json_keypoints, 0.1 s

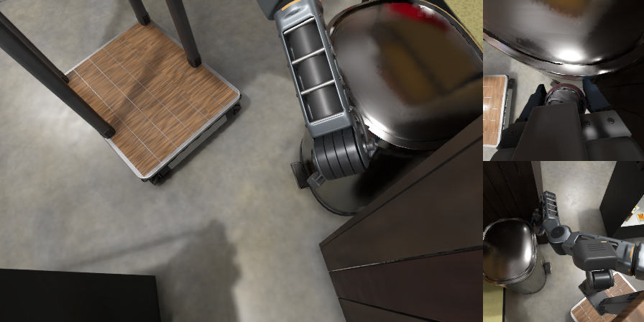R 917 159 617, -11 60 -79, 98 18 0, 72. Camera 993 -180 1217, -34 20 -92, 69 71 -10
{"arm": {"points": [929.8, 87.7, 712.0, 871.5, 151.1, 616.7, 962.0, 167.6, 616.7]}}

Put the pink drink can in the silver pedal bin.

{"arm": {"points": [927.3, 89.8, 747.1, 870.2, 153.6, 652.2, 956.8, 170.6, 652.5]}}
